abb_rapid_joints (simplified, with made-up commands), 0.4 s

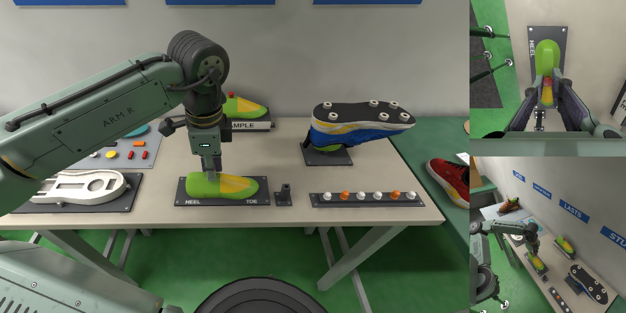R joints -97 104 66 129 -115 -99 36, 520 164 85, 1 0 -100, 95 30 2, 15. Torso joints 559. Base. Head 17 47. Camera 231 23 469, 65 20 -73, 29 -96 0
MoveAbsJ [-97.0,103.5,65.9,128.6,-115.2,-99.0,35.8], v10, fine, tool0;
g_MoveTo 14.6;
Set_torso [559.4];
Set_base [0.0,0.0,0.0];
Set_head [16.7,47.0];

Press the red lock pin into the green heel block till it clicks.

MoveAbsJ [-96.8,103.7,65.3,128.2,-115.8,-99.6,35.8], v10, fine, tool0;
g_MoveTo 0.0;
Set_base [-0.1,0.2,0.0];
Set_head [16.5,46.9];
